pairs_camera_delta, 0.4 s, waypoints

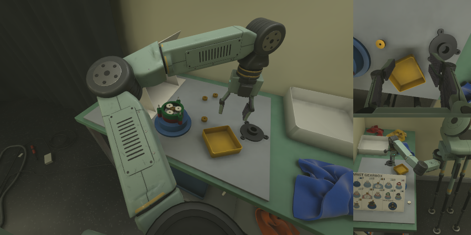R 207 -22 508, 1 70 71, 96 18 -19, 73. Base. Head 18 45. Camera 458, 0 -71 -71

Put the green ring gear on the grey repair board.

position x=-147 y=-49 z=-14 rotation rx=-0.2 ry=-8.9 rz=-8.1 grip=+43 | base forward=+0 left=+0 turn_left=+0.0 | head pan=-0.1 tilt=+0.0
